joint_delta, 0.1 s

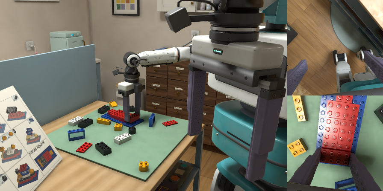R joints 107 124 -112 114 -102 87 56, 197 -567 883, 0 0 -100, -89 -45 0, 62. L joints 125 43 -92 116 123 -98 75, 339 155 1145, 0 0 -100, 0 -100 0, 128. Torso joints 389. Base. Camera 599 431 1354, -39 -86 -33, -91 42 0

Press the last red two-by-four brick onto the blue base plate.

R498499489497496487500491 L500499500499500500500500 B500500500
